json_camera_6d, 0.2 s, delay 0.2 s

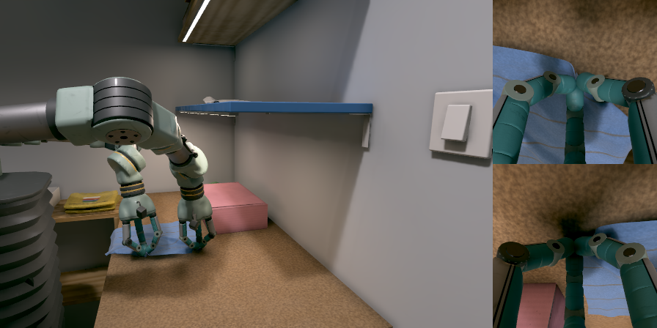R -131 220 852, 5 93 36, -93 -9 37, 0, tips 0 -8 143, 7 3 143, -7 4 143. L -266 227 811, 18 98 7, -53 16 -83, 0, tips 0 10 143, 5 -4 142, -5 -3 142. Base. Camera 385, 1 -99 -17
{"right": {"position": [-0.131, 0.220, 0.852], "rotation": [-0.372, 0.354, -0.858, -0.927, -0.089, 0.365], "gripper": 0.000, "thumb": [0.000, -0.008, 0.143], "index": [0.007, 0.003, 0.143], "middle": [-0.007, 0.004, 0.143]}, "left": {"position": [-0.266, 0.227, 0.811], "rotation": [0.828, -0.110, -0.550, -0.531, 0.160, -0.832], "gripper": 0.000, "thumb": [0.000, 0.010, 0.143], "index": [0.005, -0.004, 0.142], "middle": [-0.005, -0.003, 0.142]}, "base": [0.000, 0.000, 0.000]}

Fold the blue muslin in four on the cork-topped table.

{"right": {"position": [-0.131, 0.220, 0.853], "rotation": [-0.373, 0.353, -0.858, -0.926, -0.089, 0.366], "gripper": 0.009, "thumb": [0.000, 0.006, 0.134], "index": [-0.014, -0.008, 0.127], "middle": [0.014, -0.008, 0.127]}, "left": {"position": [-0.266, 0.228, 0.812], "rotation": [0.828, -0.111, -0.549, -0.531, 0.160, -0.832], "gripper": 0.000, "thumb": [0.000, -0.001, 0.138], "index": [-0.007, 0.004, 0.134], "middle": [0.008, 0.005, 0.133]}, "base": [0.000, 0.000, 0.000]}
